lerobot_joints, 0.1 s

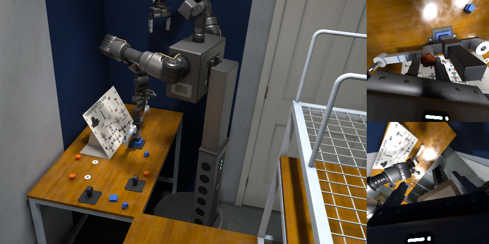R joints 160 15 -105 112 -61 63 -141, 330 -80 1481, 0 0 -100, -40 -92 0, 110. L joints 98 -2 -130 119 -51 -11 -162, 359 63 997, 0 0 -100, 12 99 0, 32. Torso joints 914. Base. Camera -619 1626 2013, 35 -79 -50, -89 -44 7
{"right_j1.pos": 159.7, "right_j2.pos": 14.6, "right_j3.pos": -105.3, "right_j4.pos": 112.1, "right_j5.pos": -61.0, "right_j6.pos": 63.1, "right_j7.pos": -140.7, "right_grip.pos": 100, "left_j1.pos": 97.9, "left_j2.pos": -2.4, "left_j3.pos": -129.6, "left_j4.pos": 119.5, "left_j5.pos": -50.8, "left_j6.pos": -11.3, "left_j7.pos": -161.9, "left_grip.pos": 29, "t1.pos": 914.0, "forward.pos": 0.0, "left.pos": 0.0, "turn_left.pos": 0.0}

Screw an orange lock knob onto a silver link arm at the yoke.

{"right_j1.pos": 159.7, "right_j2.pos": 14.6, "right_j3.pos": -105.4, "right_j4.pos": 112.1, "right_j5.pos": -61.0, "right_j6.pos": 63.0, "right_j7.pos": -140.7, "right_grip.pos": 100, "left_j1.pos": 97.8, "left_j2.pos": -2.4, "left_j3.pos": -129.6, "left_j4.pos": 119.4, "left_j5.pos": -50.8, "left_j6.pos": -11.3, "left_j7.pos": -162.0, "left_grip.pos": 40, "t1.pos": 914.0, "forward.pos": 0.2, "left.pos": 0.0, "turn_left.pos": 0.0}
